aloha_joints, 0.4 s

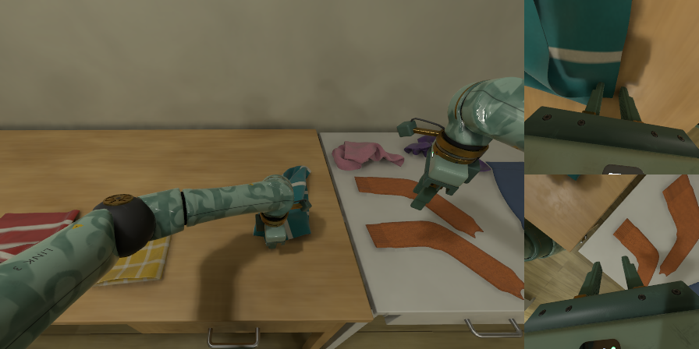R joints 76 62 -66 107 124 -121 25, 448 -335 1031, 1 0 -100, 86 -51 1, 36. L joints 68 1 -93 64 90 -90 10, 469 -27 814, 4 1 -100, -99 -9 -5, 28. Torso joints 369. Base. Head 0 45. Camera 135 0 1409, 71 0 -71, 0 -100 0
[1.185, 0.010, -1.618, 1.125, 1.568, -1.579, 0.180, 0.25, 1.318, 1.089, -1.160, 1.871, 2.166, -2.113, 0.431, 0.33, 0.369, 0.000, 0.000, 0.000, 0.000, 0.784]

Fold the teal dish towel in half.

[1.177, 0.000, -1.614, 1.090, 1.568, -1.568, 0.150, 0.15, 1.320, 1.086, -1.160, 1.866, 2.168, -2.116, 0.430, 0.33, 0.369, 0.000, 0.000, 0.000, -0.001, 0.785]
